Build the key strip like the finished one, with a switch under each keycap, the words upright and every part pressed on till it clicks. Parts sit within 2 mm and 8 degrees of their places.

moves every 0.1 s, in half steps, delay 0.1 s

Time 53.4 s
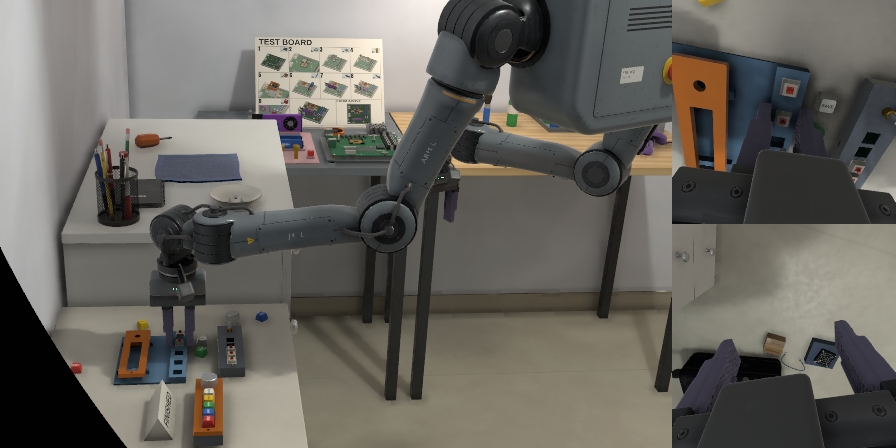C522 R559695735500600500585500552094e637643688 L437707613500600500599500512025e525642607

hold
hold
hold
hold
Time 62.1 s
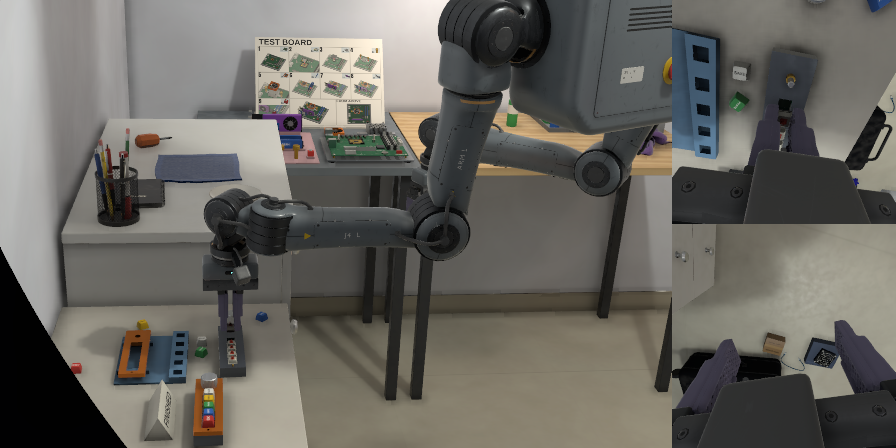C522 R559695735500600500585500552094e637643688 L459700615500600500599500514013e547648614

L500502500
hold
hold
L500512502
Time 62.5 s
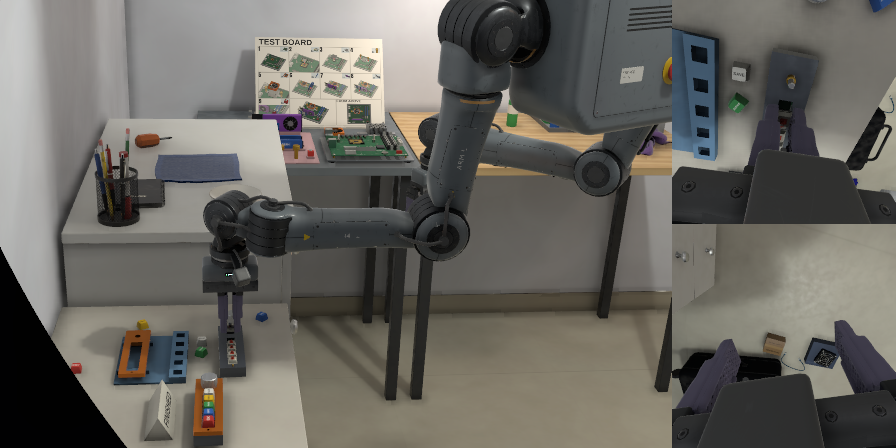C522 R559695735500600500585500552094e637643688 L459701615500600500599500514013e547648614

L502522502
L502524500500500502500
L500520500
L500518498
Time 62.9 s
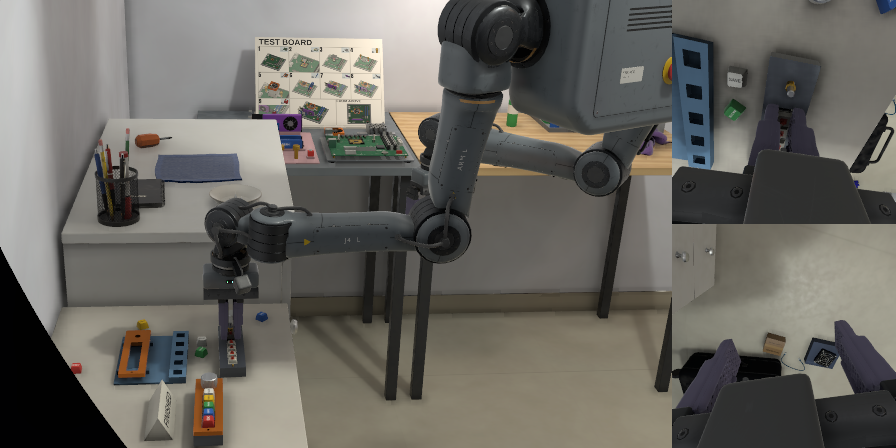C522 R559695735500600500585500552094e637643688 L459705615499600500599501514013e548648612

L500522500
L500528500
L500532500
L500532500
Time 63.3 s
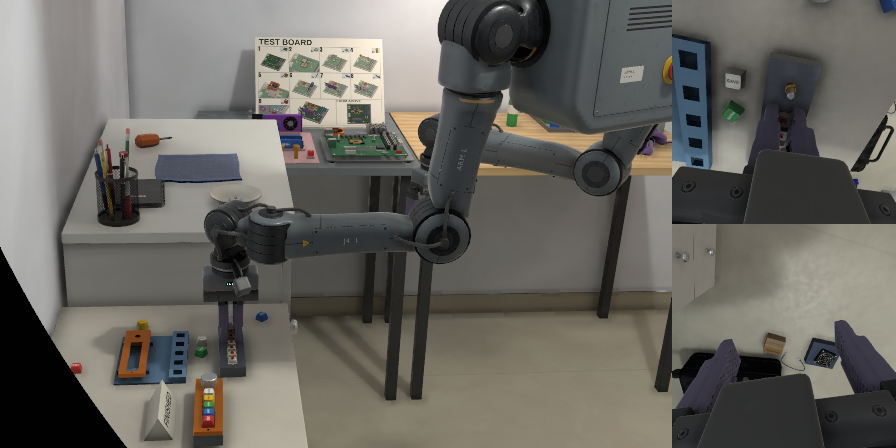C522 R559695735500600500585500552094e637643688 L459706615501600499599500514013e547648611

L500532500
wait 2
L500532500
L500536500
L500538500
L500500500500500500500
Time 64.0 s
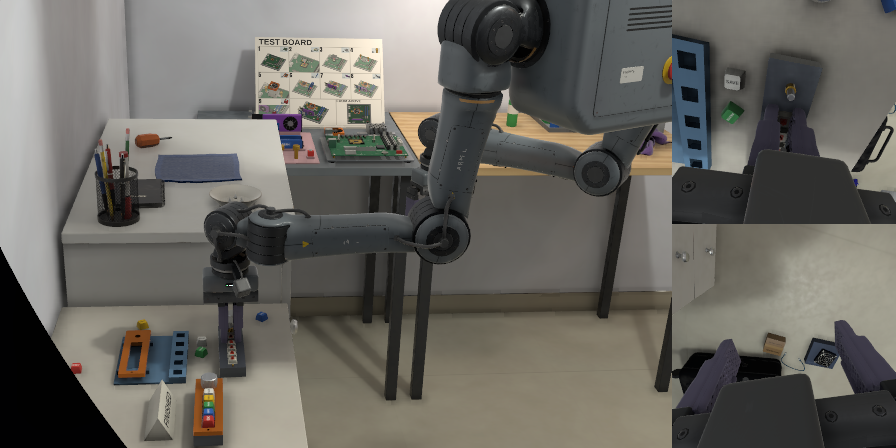C522 R559695735500600500585500552094e637643688 L459706615500600499599500514013e547648611

hold
hold
hold
hold
